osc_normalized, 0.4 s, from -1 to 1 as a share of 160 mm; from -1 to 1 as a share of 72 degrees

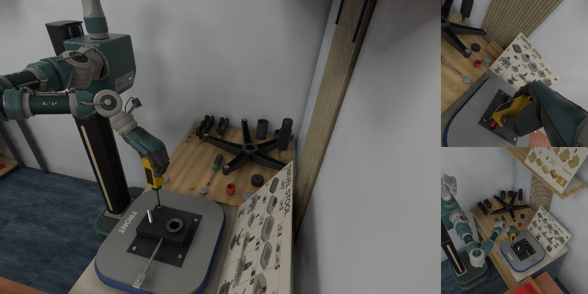R 411 -341 953, 2 -9 -100, 100 0 2, 34, tips 27 24 124, 20 74 126, 4 71 126, -13 68 120, -28 87 110. Base. Camera 741 -842 1429, -20 80 -57, 97 25 2

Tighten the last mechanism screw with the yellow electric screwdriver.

[0.002, -0.002, 0.003, 0.000, 0.000, 0.000, 0.60, 0.000, 0.000, 0.000, 0.000, 0.000, 0.000, 0.000, 0.000, 0.000, 0.000, 0.000, 0.000, 0.000, 0.000, 0.000, 0.000, 0.000, 0.000]
